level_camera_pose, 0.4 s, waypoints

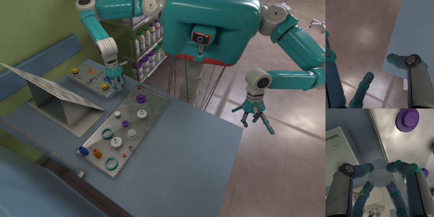R -219 593 589, 1 100 -1, -8 -1 -100, 34, tips 0 -23 123, 24 0 123, 0 24 124, -24 0 123. L 415 585 361, 22 92 -33, -88 4 -48, 36, tips 0 25 124, 96 0 108, 0 -24 123, -96 0 108. Base. Camera 1578, 3 81 59, 100 -3 0
R445648397501600499492499400034t500500500i500500500m500500500r500500500 L604646340522592467412504452036t500500500i500500500m500500500r500500500 B500500500

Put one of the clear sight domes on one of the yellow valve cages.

R423648410501600499466500406019t500514494i484500493m500480491r517500493 Li499500500m500499500
